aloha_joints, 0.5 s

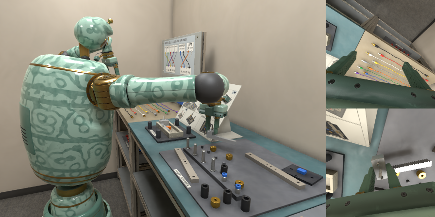R joints 114 62 -104 100 -117 103 -3, 509 -352 79, 1 0 -100, 15 -99 0, 27. L joints 156 69 -107 127 158 -123 101, 379 298 273, 21 0 -98, -1 100 0, 110. Torso joints 251. Base. Camera -214 -864 388, 63 74 -24, 76 -65 0
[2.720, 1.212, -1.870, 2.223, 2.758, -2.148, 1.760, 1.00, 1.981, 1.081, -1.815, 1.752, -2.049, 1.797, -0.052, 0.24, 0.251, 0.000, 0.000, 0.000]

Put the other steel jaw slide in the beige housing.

[2.720, 1.213, -1.870, 2.224, 2.758, -2.148, 1.760, 1.00, 2.022, 1.116, -1.834, 1.892, -2.051, 1.810, -0.322, 0.00, 0.251, 0.000, 0.000, 0.000]
